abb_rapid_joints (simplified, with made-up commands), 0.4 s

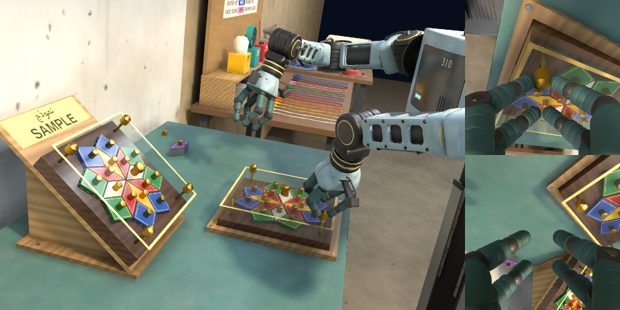R joints 60 61 -58 119 -110 78 114, 496 -192 173, 37 21 -91, -50 87 0, 21, tips 19 -19 131, 19 18 131, -19 19 131, -19 -19 131. L joints 98 62 -117 131 -93 48 72, 357 109 94, 4 -43 -90, 100 9 0, 14, tips 18 15 130, 19 -15 131, -19 -9 129, -19 8 128. Torso joints 713. Base. Camera 659 967 522, -11 -93 -36, -99 8 10
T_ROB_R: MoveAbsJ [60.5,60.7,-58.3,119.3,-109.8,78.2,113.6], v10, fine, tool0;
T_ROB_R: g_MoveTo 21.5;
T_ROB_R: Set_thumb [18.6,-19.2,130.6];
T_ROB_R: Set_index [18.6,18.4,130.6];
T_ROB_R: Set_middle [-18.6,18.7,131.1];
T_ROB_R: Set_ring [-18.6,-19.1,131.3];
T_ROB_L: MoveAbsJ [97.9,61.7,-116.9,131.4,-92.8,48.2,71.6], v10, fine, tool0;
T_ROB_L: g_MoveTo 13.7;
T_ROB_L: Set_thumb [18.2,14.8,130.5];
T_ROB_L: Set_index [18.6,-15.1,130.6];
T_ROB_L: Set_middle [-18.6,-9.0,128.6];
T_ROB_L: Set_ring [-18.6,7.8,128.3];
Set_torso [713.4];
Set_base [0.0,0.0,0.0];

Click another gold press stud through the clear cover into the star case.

T_ROB_R: MoveAbsJ [60.7,60.6,-58.1,119.3,-109.5,78.5,113.6], v10, fine, tool0;
T_ROB_R: g_MoveTo 21.4;
T_ROB_R: Set_thumb [18.6,-18.9,130.4];
T_ROB_R: Set_index [18.6,18.5,130.6];
T_ROB_R: Set_middle [-18.6,19.0,131.2];
T_ROB_R: Set_ring [-18.6,-19.2,131.3];
T_ROB_L: MoveAbsJ [98.9,61.0,-119.1,131.0,-93.2,46.7,71.8], v30, fine, tool0;
T_ROB_L: g_MoveTo 0.3;
T_ROB_L: Set_thumb [18.2,11.2,129.2];
T_ROB_L: Set_index [18.6,-7.7,128.0];
T_ROB_L: Set_middle [-18.6,-8.9,128.7];
T_ROB_L: Set_ring [-18.6,8.3,128.0];
Set_torso [711.2];
